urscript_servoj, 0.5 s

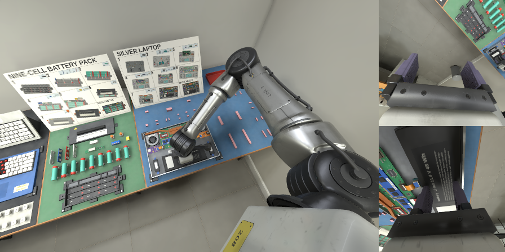R joints 81 42 -121 125 61 -65 -148, 349 -175 35, 0 0 -100, -86 50 0, 46. L joints 125 60 -112 93 107 -98 31, 512 402 416, 0 0 -100, 0 -100 0, 94. Torso joints 384. Base. Head -48 62. Camera 203 -48 695, 32 -35 -88, -74 -67 0
servoj([1.4068, 0.7293, -2.1078, 2.1846, 1.0598, -1.1373, -2.5821]) # right
rq_move(131) # right
servoj([2.1768, 1.0454, -1.9463, 1.6255, 1.8726, -1.7117, 0.5454]) # left
rq_move(0) # left
set_torso([0.384])
set_base([0.000, 0.000, 0.0000])
set_head([-0.8376, 1.0811])

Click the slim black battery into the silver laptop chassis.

servoj([1.4502, 0.7563, -2.0866, 2.2148, 1.1109, -1.1640, -2.5635]) # right
servoj([2.1778, 1.0426, -1.9451, 1.6223, 1.8745, -1.7131, 0.5454]) # left
set_torso([0.383])
set_base([0.000, 0.000, 0.0002])
set_head([-0.8365, 1.0810])
